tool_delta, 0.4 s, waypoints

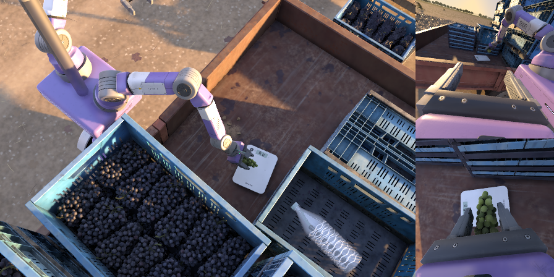R 230 1647 527, 61 78 -15, -33 8 -94, 55. L -275 1427 1219, 65 11 -75, -75 -4 -66, 94. Camera 1820, 2 93 36, 100 -3 0

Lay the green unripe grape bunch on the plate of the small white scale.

R487496592504500493497 L500500499
